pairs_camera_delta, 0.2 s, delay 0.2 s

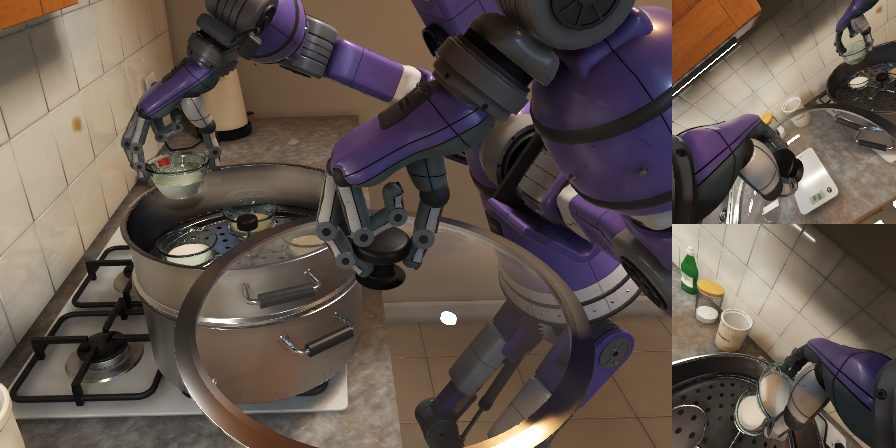R -208 -78 782, 3 88 47, -97 13 -19, 74, tips 15 1 125, 23 91 125, 6 90 125, -10 43 56. L 36 22 461, 3 89 46, 100 -2 -2, 25, tips 15 -25 124, 24 -67 125, 6 -62 126, -10 -43 56. Base. Camera 621, -3 -89 -46

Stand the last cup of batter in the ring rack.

R: position x=+5 y=+8 z=-18 rotation rx=-0.4 ry=-1.9 rz=-0.6 grip=-15 thumb thumb_x=+1 thumb_y=+16 thumb_z=+1 index index_x=-1 index_y=-10 index_z=+0 middle middle_x=+0 middle_y=-6 middle_z=-1 ring ring_x=+0 ring_y=+0 ring_z=+0 | L: position x=+0 y=-4 z=+0 rotation rx=+0.0 ry=+0.0 rz=+0.1 grip=-15 thumb thumb_x=+1 thumb_y=-14 thumb_z=-3 index index_x=-1 index_y=+9 index_z=-2 middle middle_x=+0 middle_y=+5 middle_z=-2 ring ring_x=+0 ring_y=+0 ring_z=+0 | base forward=+0 left=+0 turn_left=+0.0
